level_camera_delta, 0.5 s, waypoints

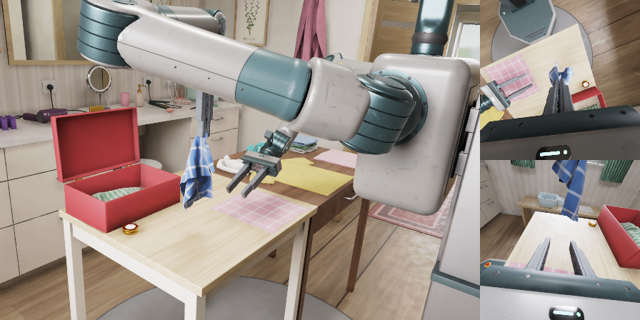R 21 434 1078, -53 43 -73, -81 1 59, 47. L -79 223 939, -1 100 0, -77 -1 -64, 2. Base. Camera 534, 2 30 95, 100 -7 0

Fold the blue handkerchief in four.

R500500500 L501500502501465500502 B500500500
